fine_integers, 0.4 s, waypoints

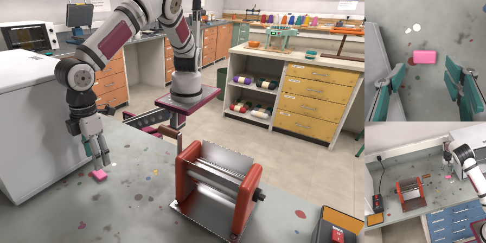R 360 -601 79, 0 0 -100, 99 -13 0, 63. Camera 848 -868 487, -49 72 -50, 82 57 1
36014,-60090,7907,23641,20656,4,6283

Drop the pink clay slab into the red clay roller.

35825,-60132,2078,23742,20557,6,6283
